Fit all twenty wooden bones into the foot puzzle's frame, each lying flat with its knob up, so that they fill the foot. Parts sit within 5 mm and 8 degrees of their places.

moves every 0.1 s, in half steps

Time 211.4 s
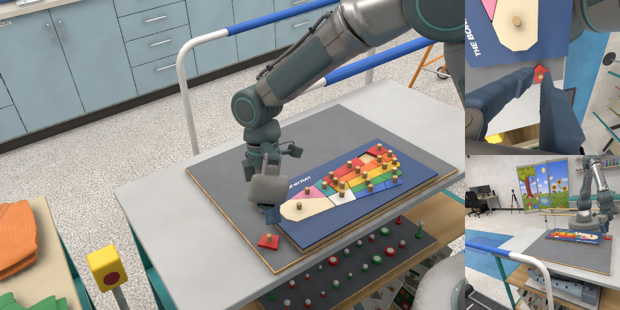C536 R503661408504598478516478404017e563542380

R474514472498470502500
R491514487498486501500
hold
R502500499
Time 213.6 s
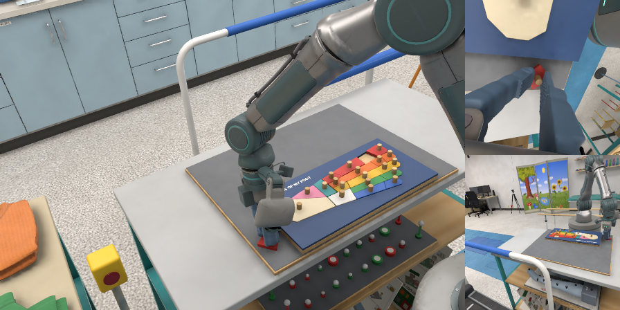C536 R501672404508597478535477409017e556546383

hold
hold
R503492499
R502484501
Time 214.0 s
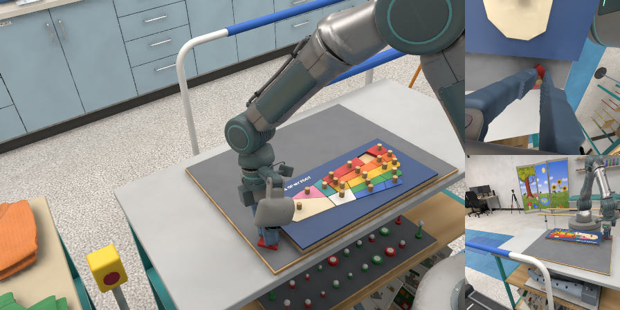C536 R501671404508597478535477409011e557545383

R502472501
R504462501
R514456510500496500500
R528454523499490502500
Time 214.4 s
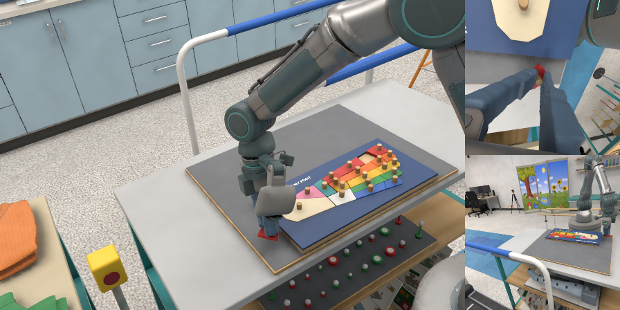C536 R503664406509597479537477410011e560543381

R549462543500482500500
R568470559500474500500
R584484577500468500500
R597492588500464500500
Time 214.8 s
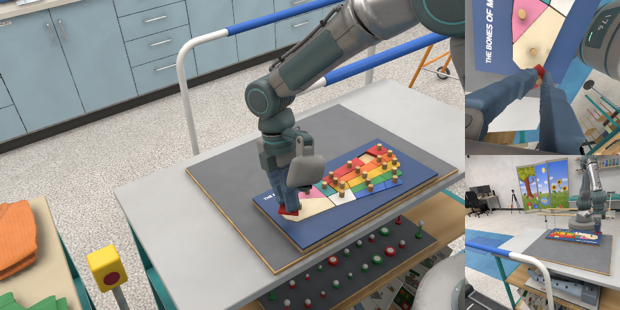C536 R514660416511597480550477417011e567541383

R603498593503460499500
R604498592503460499500
R604498592501460498500
R604500594503460497500
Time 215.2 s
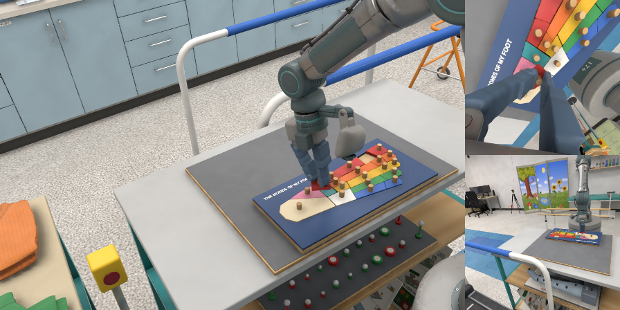C536 R534659435515598484571478433011e574540388

R603500595503460497500
R602498593504460499500
R602498595503460500500
R599500591502460499500
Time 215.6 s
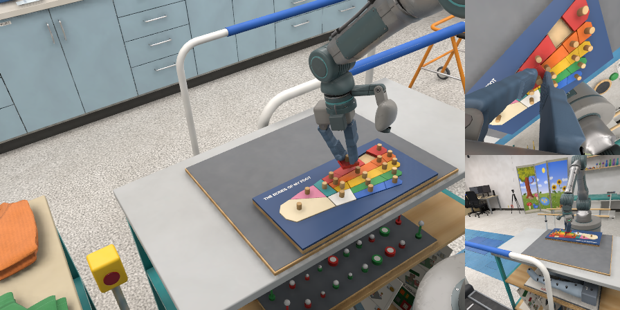C536 R557660456519598490588479458011e580541394

R588500582502466499500
R573500566504472498500
R549504546504480498500
R530510527503486497500
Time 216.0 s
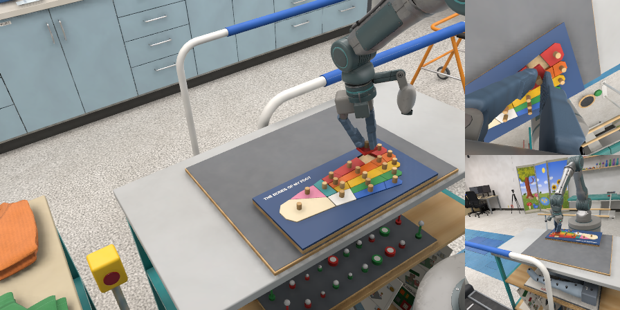C536 R570660468520598494594479474011e584542399

R513516512
R505518502
R501514497
R501508497
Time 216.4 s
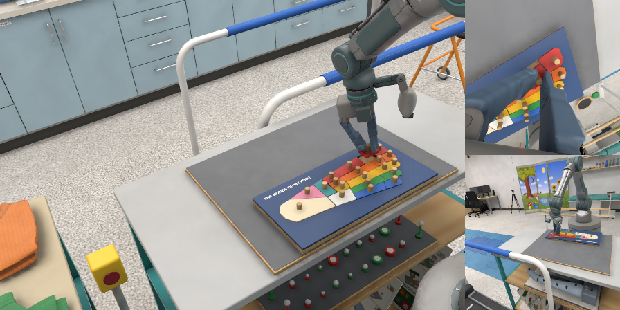C536 R571664469522598495594478475011e584544402

R499502498
hold
hold
hold
hold
hold
R499498498
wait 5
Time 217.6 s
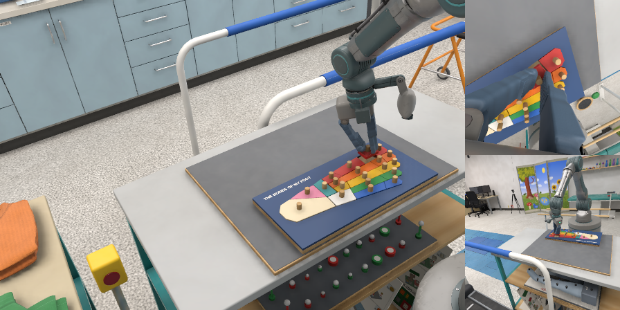C536 R571664469522598495594478475011e584544402

R499502498511500509500
R499508498522500516500
R501512496519500513500
R501512496
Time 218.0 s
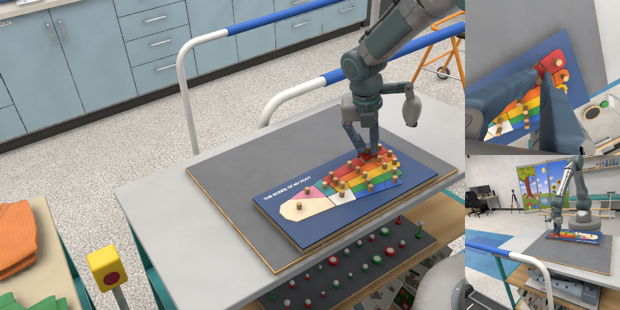C536 R571665469515599504595486474011e586541398

R499510498
R501504496
R501502496493500496500
R501506498487500491500
